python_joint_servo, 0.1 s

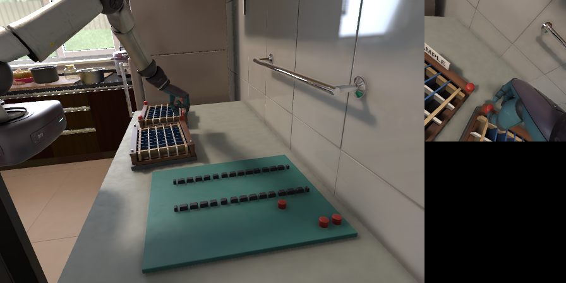R joints -34 63 33 79 90 -50 -73, 483 466 101, 1 1 -100, 100 9 1, 13, tips 15 28 124, 15 67 125, 7 44 71, -9 40 64, -21 37 59. Torso joints 740. Base. Camera 490 -651 437, 10 91 -40, 99 -13 -6
arm.servo_j([-0.597, 1.097, 0.580, 1.385, 1.574, -0.867, -1.266])
arm.gripper.move(0.013)
arm.move_thumb(0.015, 0.028, 0.124)
arm.move_index(0.015, 0.067, 0.125)
arm.move_middle(0.007, 0.044, 0.071)
arm.move_ring(-0.009, 0.040, 0.064)
arm.move_little(-0.021, 0.037, 0.059)
torso.move(0.740)
base.move(0.000, 0.000, 0.000)

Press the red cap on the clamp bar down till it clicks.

arm.servo_j([-0.591, 1.092, 0.590, 1.378, 1.595, -0.876, -1.295])
arm.gripper.move(0.014)
arm.move_thumb(0.015, 0.027, 0.124)
arm.move_index(0.015, 0.066, 0.125)
arm.move_middle(0.007, 0.043, 0.073)
arm.move_ring(-0.009, 0.040, 0.065)
arm.move_little(-0.020, 0.038, 0.059)
